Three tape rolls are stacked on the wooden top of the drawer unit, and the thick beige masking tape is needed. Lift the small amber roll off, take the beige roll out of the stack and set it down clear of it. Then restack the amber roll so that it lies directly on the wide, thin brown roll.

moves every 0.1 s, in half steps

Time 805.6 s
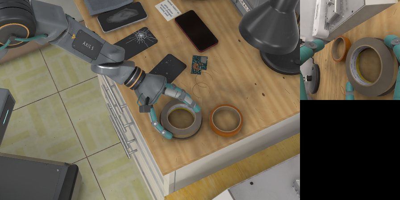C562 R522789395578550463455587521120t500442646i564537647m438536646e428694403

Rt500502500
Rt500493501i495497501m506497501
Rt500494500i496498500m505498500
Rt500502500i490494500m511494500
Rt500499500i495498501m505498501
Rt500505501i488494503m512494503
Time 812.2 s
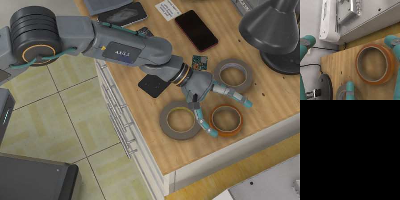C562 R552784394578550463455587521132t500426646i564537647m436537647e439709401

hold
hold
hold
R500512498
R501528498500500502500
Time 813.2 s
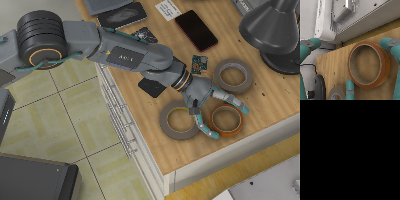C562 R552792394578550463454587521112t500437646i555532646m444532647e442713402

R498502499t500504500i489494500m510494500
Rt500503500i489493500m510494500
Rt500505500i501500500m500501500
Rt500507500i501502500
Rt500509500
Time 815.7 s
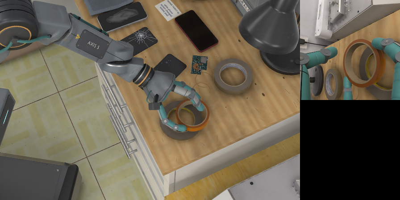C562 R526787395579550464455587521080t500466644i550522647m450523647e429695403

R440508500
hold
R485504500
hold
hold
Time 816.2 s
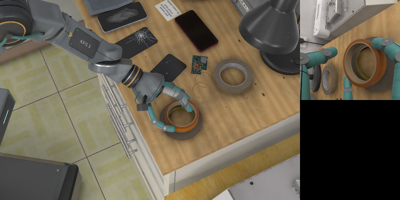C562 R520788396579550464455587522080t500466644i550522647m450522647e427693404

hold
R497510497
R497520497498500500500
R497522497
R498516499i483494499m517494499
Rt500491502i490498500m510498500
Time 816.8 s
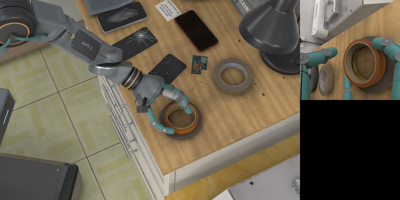C562 R520791395579550463455587521080t500466644i550522647m450522647e428695404

R498500499t500475503i502508501m497505501
R498494499t500466502i511514500m490513500
R498490499i513514499m488514499
Rt500484499i511510499m490511499
Ri504504499m496504499
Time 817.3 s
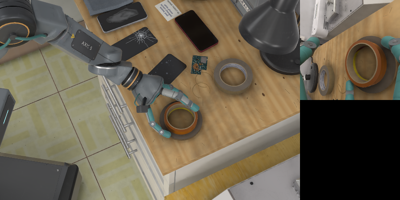C562 R520791395579550463455587521124t500431647i562535647m438535647e428694404

hold
hold
hold
hold
R500486498
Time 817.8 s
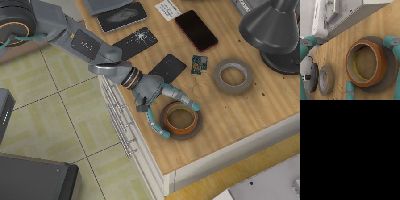C562 R520791395578550463455587521128t500428647i562536646m438536646e428694404

R500472498
R498444499
R493420498
R481398497
R466388496
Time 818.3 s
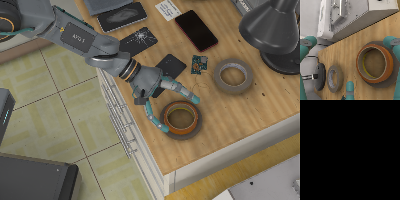C562 R519780395578550463455587521128t500428647i562536646m438536646e422688402

R455396495
R451412494
R457438494
R468458496
R481476497
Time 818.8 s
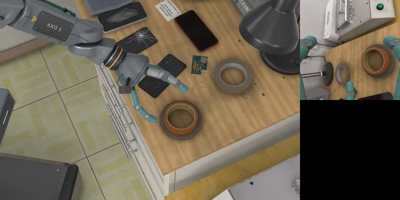C562 R511764395579550463455587521128t500428647i562536646m438536646e410677399

hold
hold
hold
hold
hold
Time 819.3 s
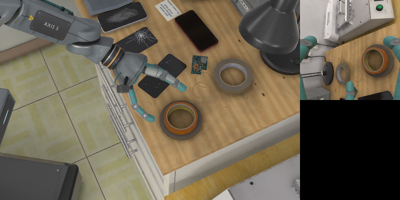C562 R510763395578550463455587521128t500428647i562536646m438536646e408676399

hold
hold
hold
hold
hold
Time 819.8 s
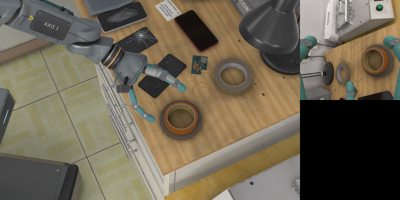C562 R510763395578550463455587521128t500428647i562536646m438536646e408676399

done
